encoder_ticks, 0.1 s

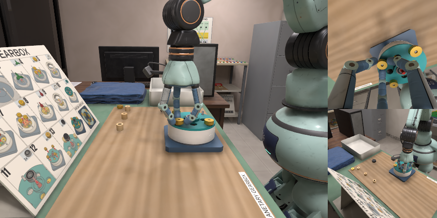R joints -29 16 119 -6 37 167, 344 203 91, 0 1 -100, -68 -73 -1, 26, tips 0 -21 146, 18 10 145, -18 10 146. Torso joints 270. Base. Camera 286 726 288, 18 -93 -31, -98 -19 1
1713,2231,3406,1981,2473,3946,26,0,-21,146,18,10,145,-18,10,146,270,0,0,2048

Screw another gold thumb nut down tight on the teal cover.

1713,2224,3402,1983,2486,3660,29,0,-23,146,20,11,146,-20,11,146,270,0,0,2048
